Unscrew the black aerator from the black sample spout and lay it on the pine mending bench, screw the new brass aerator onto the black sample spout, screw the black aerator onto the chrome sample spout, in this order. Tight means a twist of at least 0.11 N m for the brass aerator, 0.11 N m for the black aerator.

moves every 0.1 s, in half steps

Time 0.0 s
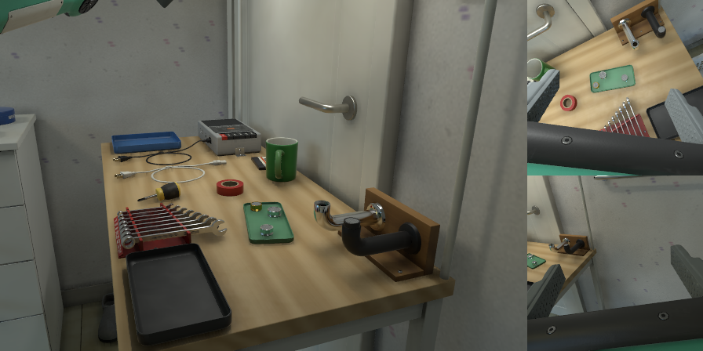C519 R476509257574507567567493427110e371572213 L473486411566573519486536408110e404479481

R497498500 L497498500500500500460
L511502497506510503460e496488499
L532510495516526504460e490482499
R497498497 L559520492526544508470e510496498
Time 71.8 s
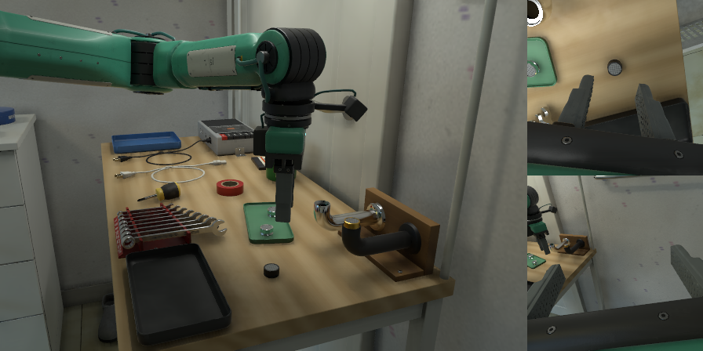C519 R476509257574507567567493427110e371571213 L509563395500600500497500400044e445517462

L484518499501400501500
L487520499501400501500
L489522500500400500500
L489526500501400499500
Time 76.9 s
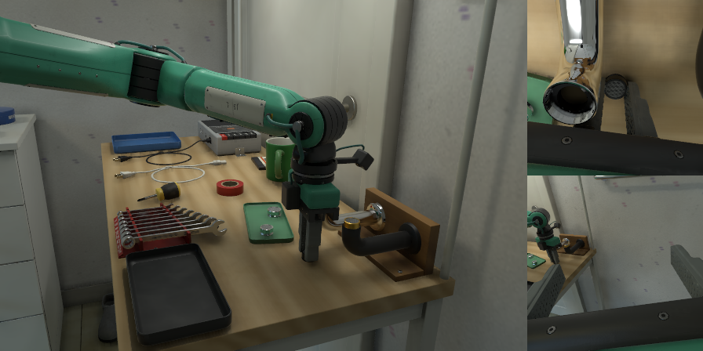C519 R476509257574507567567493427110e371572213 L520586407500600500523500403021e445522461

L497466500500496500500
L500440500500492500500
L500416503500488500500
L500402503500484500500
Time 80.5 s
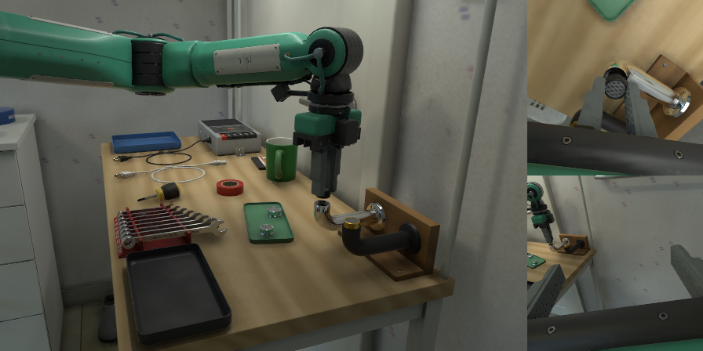C519 R476509257574507567567493427110e371571213 L526562415500600500572500569021e445517461

L497508500
L499508499
L499506499
L499504499
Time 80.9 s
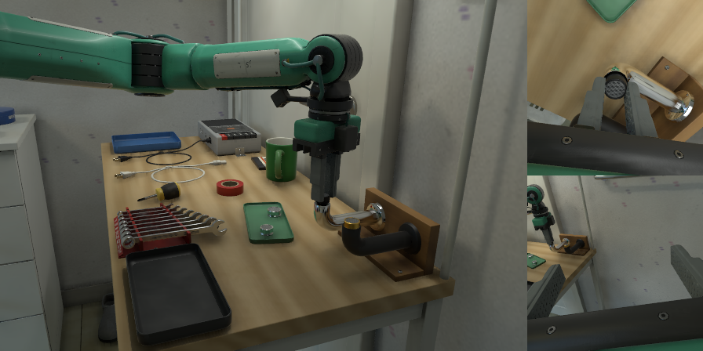C519 R476509257574507567567493427110e371571213 L526564415500600500572500569021e445517461

L496504499
L497502500
L497502500
L497504500
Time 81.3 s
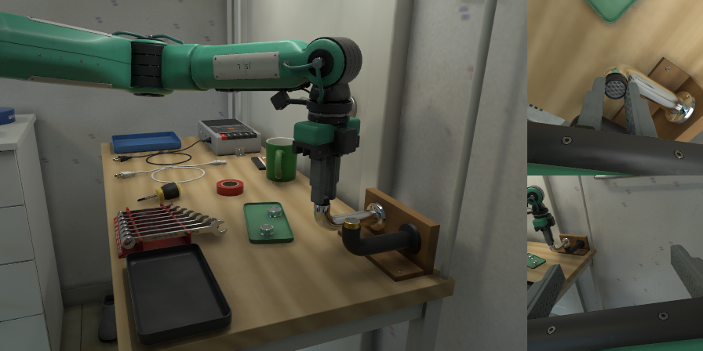C519 R475509257574507567567493427110e371571213 L526565415500600500572500569021e445518461

L497498500
hold
hold
hold
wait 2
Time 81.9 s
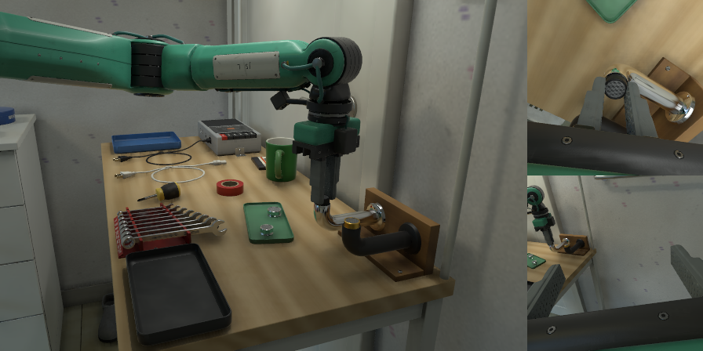C519 R476509257574507567567493427110e371571213 L526565415500600500572500569021e445518461

L497498500500546500500
L496498499500592500500
L496498499500608500500
L496498499499610499500
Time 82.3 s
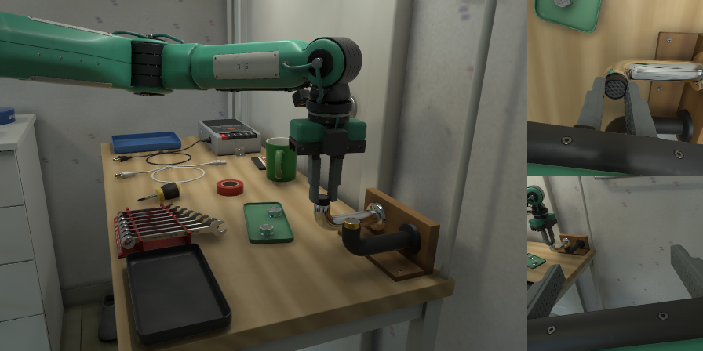C519 R476509257574507567567493427110e371571213 L526565415500600500599500512021e445517461

L496498499499612499500
L496498499500612500500
L497498500500610500500
L497498500499610499500
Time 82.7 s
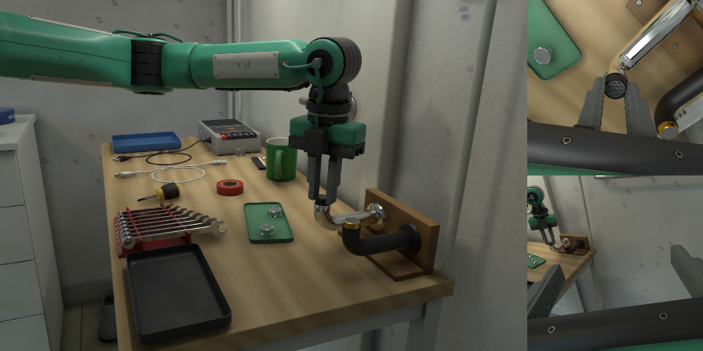C519 R476509257574507567567493427110e371571213 L525565415500600500576500435021e445517462

L496498502499612499500
L496498502499612499500
L497498500499610499500
L497498500497610500500
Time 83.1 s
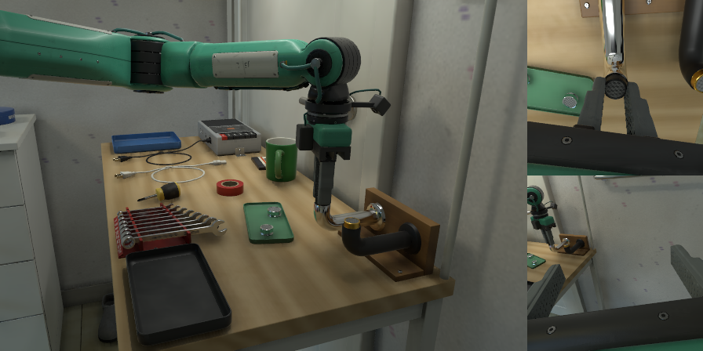C519 R476509257574507567567493427110e371571213 L525565416500600500503500400021e445516462

L497498500497612500500
L497498500499612499500
L497498500499612499500
L499498501497610500500
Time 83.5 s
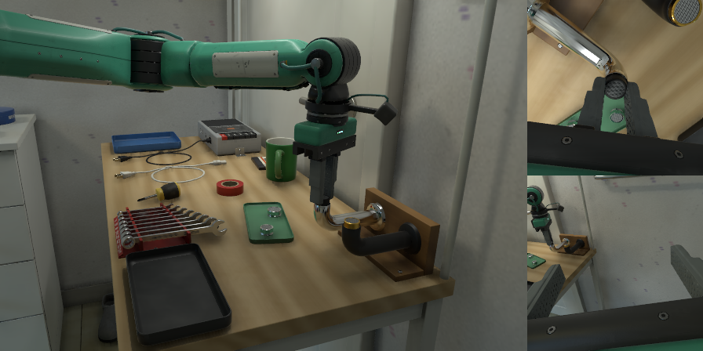C519 R476509257574507567567493427110e371571213 L525565416500600500428500431021e445516462

L497498500499610501500
L499498499500612500500
L499498499499612499500
L499498499497610500500
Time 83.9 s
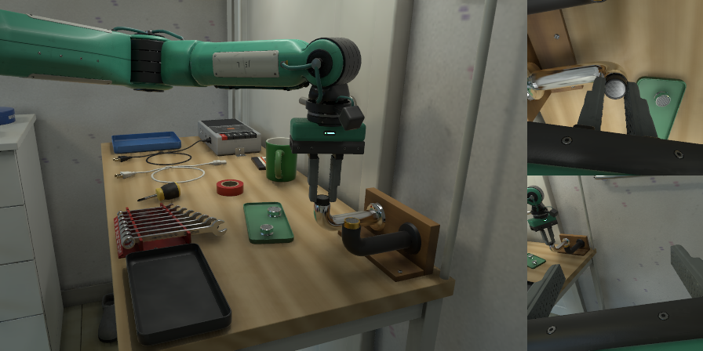C519 R476509257574507567567493427110e371571213 L526565416500600500400500507021e445515462

L499498499500610500500
L499498499500612500500
L499498499499612499500
L499498499499612499500
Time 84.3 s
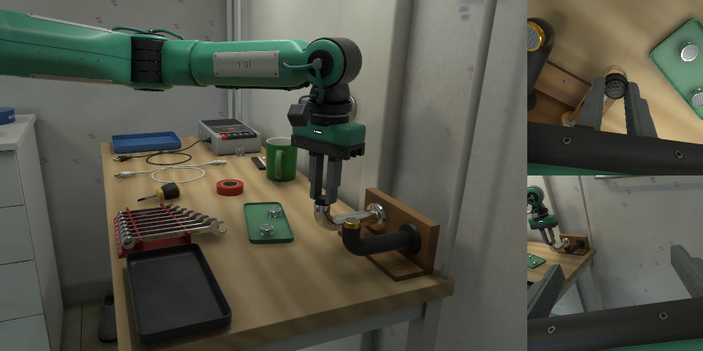C519 R476509257574507567567493427110e371571213 L526565416500600500438500578021e445515462

L499498499500612500500
L499498499500610500500
L497498497497610500500
L497498497497604500500e506494497
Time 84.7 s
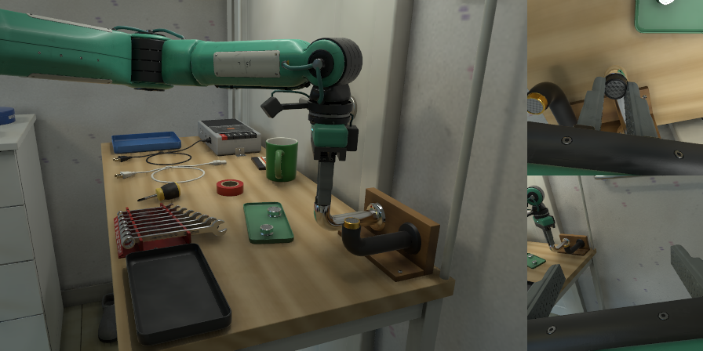C519 R476509257574507567567493427110e371571213 L526565416500600500515500599021e445515462

L497498497500566500500
hold
L497498500
hold
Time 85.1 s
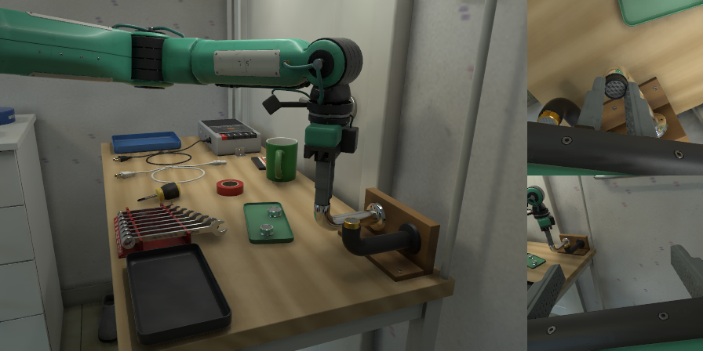C519 R476509257574507567567493427110e371571213 L526565416500600500534500594021e445514462

L497498500500500500512
hold
L499498499500492500500
L499498499500454500500
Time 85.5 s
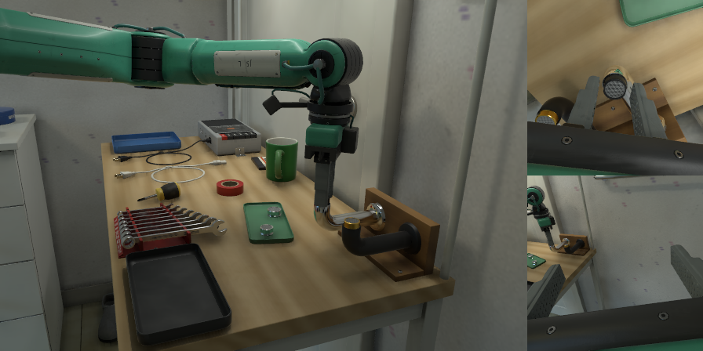C519 R476509257574507567567493427110e371571213 L526566416500600500528500596033e445514462

L496496499500414500500
L496496499500396500500
L497496500500392500500
L499498499500390500500
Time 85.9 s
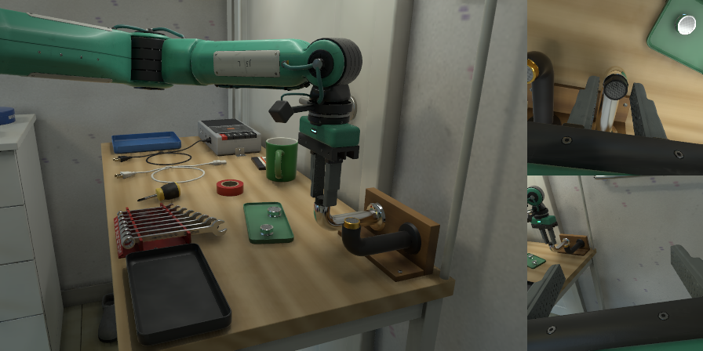C519 R476509257574507567567493427110e371571213 L526565416500600500453500588033e445514462

L499498499501390501500
L497498500501392501500
L497496500503392500500
L496496499501390499500
